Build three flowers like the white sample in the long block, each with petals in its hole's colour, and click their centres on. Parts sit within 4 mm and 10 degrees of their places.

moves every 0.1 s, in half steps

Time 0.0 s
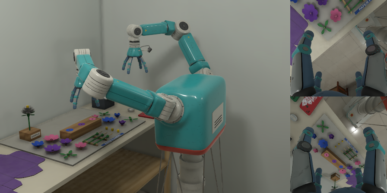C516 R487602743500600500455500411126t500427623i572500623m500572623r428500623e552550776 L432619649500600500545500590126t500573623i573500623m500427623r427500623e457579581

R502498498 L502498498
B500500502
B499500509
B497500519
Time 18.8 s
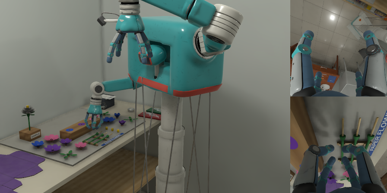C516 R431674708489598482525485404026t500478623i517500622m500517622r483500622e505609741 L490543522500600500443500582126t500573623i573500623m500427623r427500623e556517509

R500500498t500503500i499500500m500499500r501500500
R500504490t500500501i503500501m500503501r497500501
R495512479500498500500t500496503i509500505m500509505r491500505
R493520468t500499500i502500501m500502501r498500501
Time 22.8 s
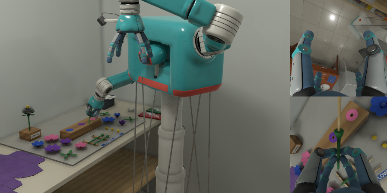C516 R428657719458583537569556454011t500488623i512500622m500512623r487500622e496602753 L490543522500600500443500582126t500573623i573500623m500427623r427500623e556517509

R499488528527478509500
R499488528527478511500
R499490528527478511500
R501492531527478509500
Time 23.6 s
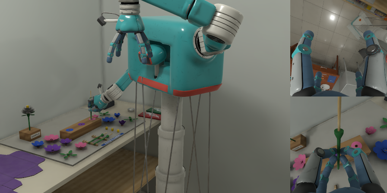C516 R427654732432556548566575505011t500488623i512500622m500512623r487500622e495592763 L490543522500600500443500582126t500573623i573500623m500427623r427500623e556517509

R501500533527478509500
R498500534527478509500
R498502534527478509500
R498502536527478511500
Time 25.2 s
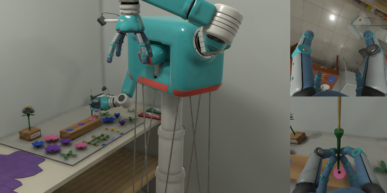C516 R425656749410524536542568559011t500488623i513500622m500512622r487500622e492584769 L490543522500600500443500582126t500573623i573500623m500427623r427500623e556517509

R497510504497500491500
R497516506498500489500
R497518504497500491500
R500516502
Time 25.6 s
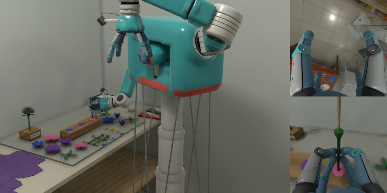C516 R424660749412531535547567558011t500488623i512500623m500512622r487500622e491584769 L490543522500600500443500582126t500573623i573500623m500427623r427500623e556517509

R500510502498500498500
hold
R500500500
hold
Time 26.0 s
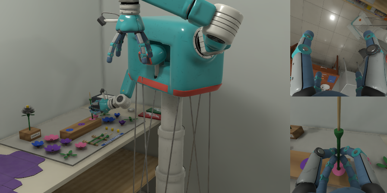C516 R424661749412532535547566558011t500488623i512500623m500512622r487500622e491585769 L490543522500600500443500582126t500573623i573500623m500427623r427500623e556517509

hold
R500500502
R500504502
R502508500502500502500
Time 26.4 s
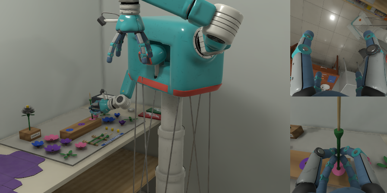C516 R424662750412531535547567558011t500488623i512500623m500512622r487500622e491585768 L490543522500600500443500582126t500573623i573500623m500427623r427500623e556517509

R504512501
R506518501501500504500
R506522499501500504500
R504522499499500496500
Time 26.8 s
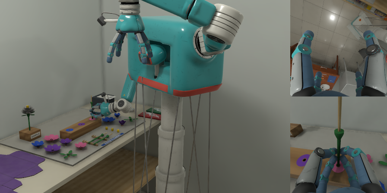C516 R425667749411529535545567559011t500488623i512500623m500512622r487500622e491589765 L490543522500600500443500582126t500573623i573500623m500427623r427500623e556517509

R502518500494500489500
R500512500494500487500
R500508500496500489500
hold
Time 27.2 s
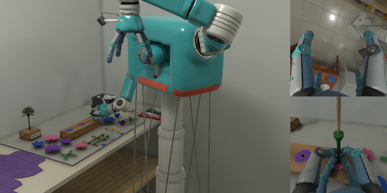C516 R425670749414538534551565557011t500488623i512500622m500512622r487500622e490588766 L490543522500600500443500582126t500573623i573500623m500427623r427500623e556517509

hold
hold
Ri501500500
Rt500497500i503500500m500503500r497500500
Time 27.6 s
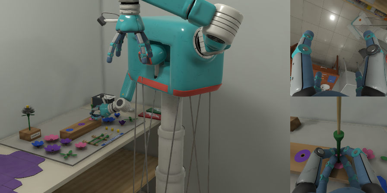C516 R425670749414538534551565556011t500488623i512500622m500512622r487500622e490588766 L490543522500600500443500582126t500573623i573500623m500427623r427500623e556517509

Rt500494501i506500501m500506501r494500501
Rt500493501i507500501m500507501r493500501
hold
hold
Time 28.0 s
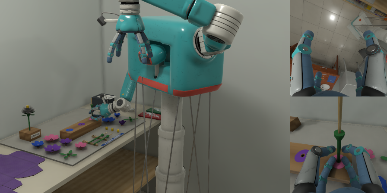C516 R425670749414538534551565556025t500481623i519500623m500519623r481500623e490588766 L490543522500600500443500582126t500573623i573500623m500427623r427500623e556517509

hold
hold
R507498497
R517496495
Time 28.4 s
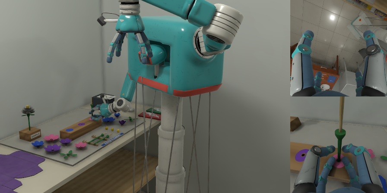C516 R426670749414538534551565556026t500481623i520500623m500519623r480500623e490588766 L490543522500600500443500582126t500573623i573500623m500427623r427500623e556517509

R533490487500502500500
R549482476498504500500
R548480470490508496500
R530482467483516495500
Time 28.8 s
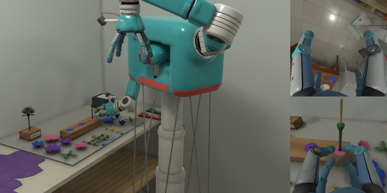C516 R435667744416541536555567550026t500481623i520500623m500519623r480500623e496587766 L490543522500600500443500582126t500573623i573500623m500427623r427500623e556517509

R514486466477522492500
R501490468475524492500
R497492471475524492500
R497492471475524494500
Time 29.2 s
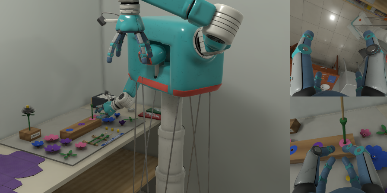C516 R436665737427554542566570526026t500481623i520500623m500519623r480500623e498589765 L490543522500600500443500582126t500573623i573500623m500427623r427500623e556517509

R497492471475524494500
R495492473475524492500
R496494473475524492500
R496496473475524492500
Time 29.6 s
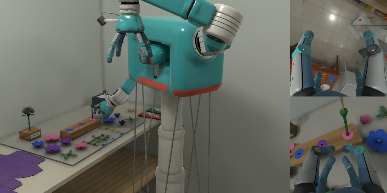C516 R436665730438566543573568500026t500481623i520500623m500519623r480500623e499591763 L490543522500600500443500582126t500573623i573500623m500427623r427500623e556517509

R498496473475524492500
R498496473475524492500
R498498473475524492500
R498498473475524492500
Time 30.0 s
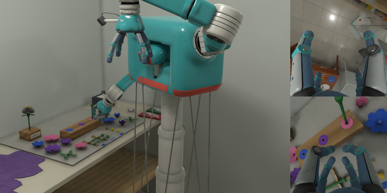C516 R436665724451578539575560474026t500481623i520500623m500519623r480500623e499595760 L490543522500600500443500582126t500573623i573500623m500427623r427500623e556517509

R500498476475524494500
R500500476475524494500
R500502476475524492500
R500502476473524491500
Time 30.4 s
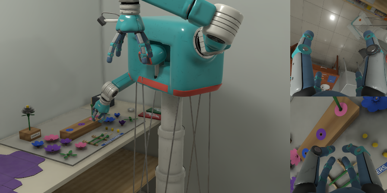C516 R436665718463587531572548450026t500481623i520500623m500519623r480500623e500598757 L490543522500600500443500582126t500573623i573500623m500427623r427500623e556517509

R502502476475524492500
R502504476475524492500
R504504476475524492500e512518478
R504506476475524492500
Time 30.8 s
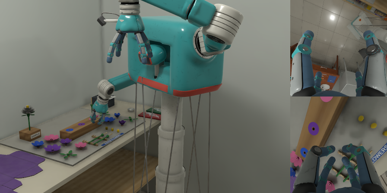C516 R437667712474594519563532429026t500481623i520500623m500519623r480500623e502601753 L490543522500600500443500582126t500573623i573500623m500427623r427500623e556517509

R504506476475524492500
R502506476475524492500
R504508476475524492500
R506508479475524494500
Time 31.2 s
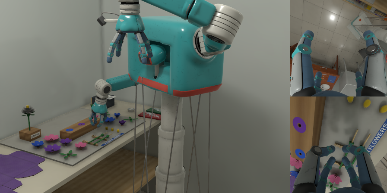C516 R437669706482598505550513414026t500481623i520500623m500519623r480500623e503604749 L490543522500600500443500582126t500573623i573500623m500427623r427500623e556517509

R506510479475524494500
R506510479475524492500
R506510479475524492500
R507510481477522492500
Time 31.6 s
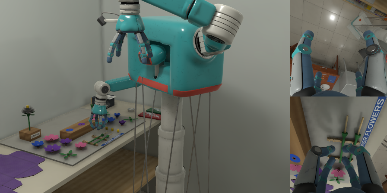C516 R439671701488599489534494406026t500481623i520500623m500519623r480500623e506606745 L490543522500600500443500582126t500573623i573500623m500427623r427500623e556517509

R507508485483516495500
R504504489489510496500e511506484
R503502494494506497500e508506487
hold
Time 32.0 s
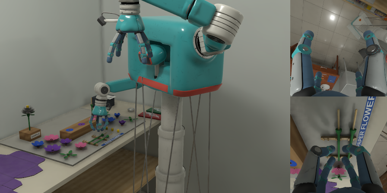C516 R439672699490598482527486405026t500481623i520500623m500519623r480500623e508607742 L490543522500600500443500582126t500573623i573500623m500427623r427500623e556517509

hold
hold
R497510495t500503499i496500499m500497499r504500499
R492522486
R491534482m500497499r503500499
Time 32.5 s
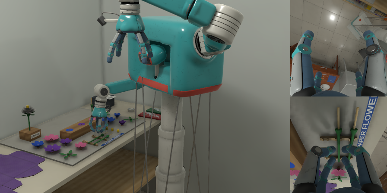C516 R439675697490598483527486405022t500483623i517500623m500518623r482500623e507609741 L490543522500600500443500582126t500573623i573500623m500427623r427500623e556517509

R489540482t500500501i501500500m500500501r500500501
R494536489t500499501m500501501r499500501
R499526496i501500500
hold
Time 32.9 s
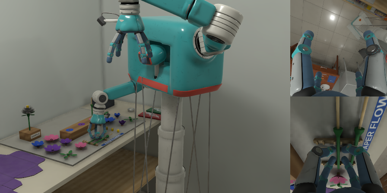C516 R437683695490598483527486405022t500482624i518500623m500518623r482500624e504611738 L490543522500600500443500582126t500573623i573500623m500427623r427500623e556517509

R500502500
hold
hold
Rt500505500i497500501m500495500r505500500
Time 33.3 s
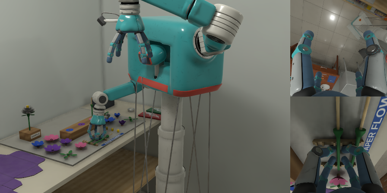C516 R437684695490598483527486405022t500482624i518500623m500518623r482500624e504611737 L490543522500600500443500582126t500573623i573500623m500427623r427500623e556517509

R500500500t500506500i496500501m500494500r506500500
Ri495500500
Rt500503498i496500498m500496498r504500498
Rt500503498i496500498m500496498r504500498
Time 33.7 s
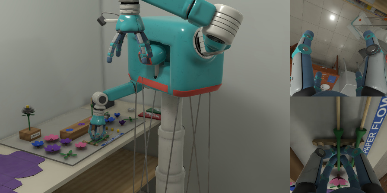C516 R437684695490598483527486405012t500488623i513500623m500513623r487500623e504611737 L490543522500600500443500582126t500573623i573500623m500427623r427500623e556517509

hold
hold
R502496500
R502486500t500501500
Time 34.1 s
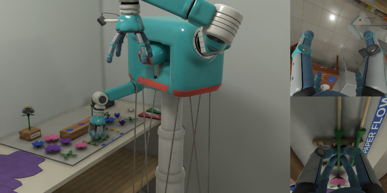C516 R437683694490598483527486405010t500489622i512500622m500512623r488500623e504611737 L490543522500600500443500582126t500573623i573500623m500427623r427500623e556517509

R500474500
R498458502504496503500
R495448505510490504500e500494510
R494452509517484505500i499500500
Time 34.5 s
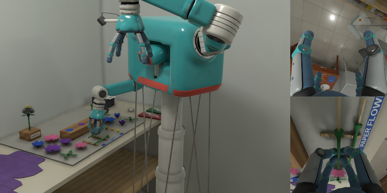C516 R436675695489598487532491406010t500489623i512500622m500512623r488500623e504610739 L490543522500600500443500582126t500573623i573500623m500427623r427500623e556517509

R492460511525480508500
R490468510527478509500
R488472510527478509500m500498499
R490474510527478509500i499500499
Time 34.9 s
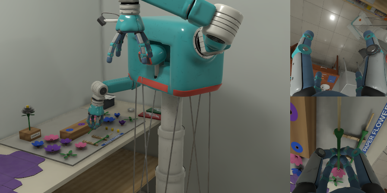C516 R434668698482598505547513413010t500489623i512500623m500512623r488500623e500609742 L490543522500600500443500582126t500573623i573500623m500427623r427500623e556517509

R490476512527478509500
R490476512527478509500
R489478514527478509500
R489478514527478509500
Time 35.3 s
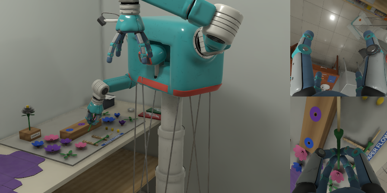C516 R431663702473594521559533426010t500489623i512500622m500512623r488500623e495608745 L490543522500600500443500582126t500573623i573500623m500427623r427500623e556517509

R489480514527478509500
R489482514527478509500
R489484516527478511500
R489484516527478511500
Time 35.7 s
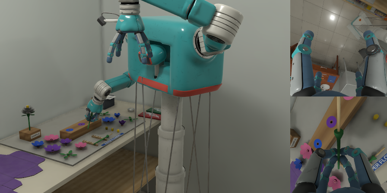C516 R429660706462586534567551446010t500489623i512500622m500512623r488500623e490606748 L490543522500600500443500582126t500573623i573500623m500427623r427500623e556517509

R489486516527478509500e484494509
R487486518527478509500e484494509
R487488518527478509500
R489490518527478509500
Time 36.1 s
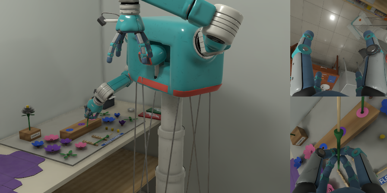C516 R426657710449575543570565470010t500489623i512500622m500512623r488500623e486605750 L490543522500600500443500582126t500573623i573500623m500427623r427500623e556517509

R489490518527478509500
R487490518527478509500
R486492520527478509500
R486494520527476509500
